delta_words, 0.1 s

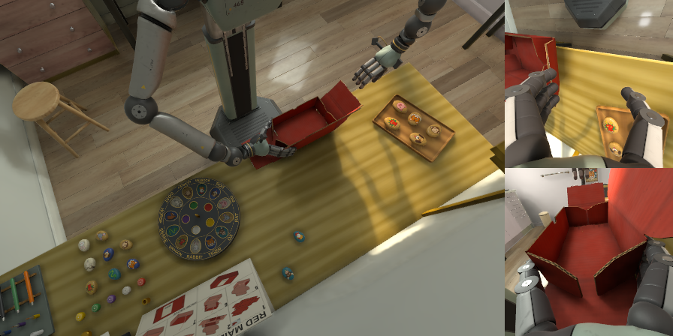R 90 936 476, 86 20 47, 48 3 -88, 126, tips 0 -86 139, 23 80 142, 0 80 143, -23 81 143. L 440 851 682, -39 90 -21, 79 44 43, 99, tips 0 61 145, 23 -56 147, 0 -56 146, -23 -56 147. Base. Camera 976, -3 94 34, 100 4 0

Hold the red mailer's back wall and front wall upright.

R away 1 tipaway 0t500507504i500501500m500496502r500496502 L left 3 down 18 near 4 tipnear 1 tipleft 3 close 15t500494500i500511500m500511500r500510500 B500500500
